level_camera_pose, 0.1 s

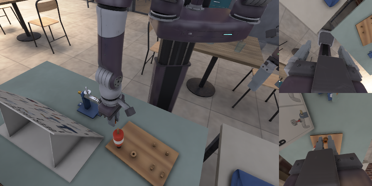R -68 494 338, 1 100 0, 48 0 88, 18. L 433 273 347, 0 100 0, -99 0 -14, 94. Base. Camera 583, 5 70 71, 100 -7 0
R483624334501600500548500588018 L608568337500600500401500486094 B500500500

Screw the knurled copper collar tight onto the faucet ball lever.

R480621337500600500506500600000
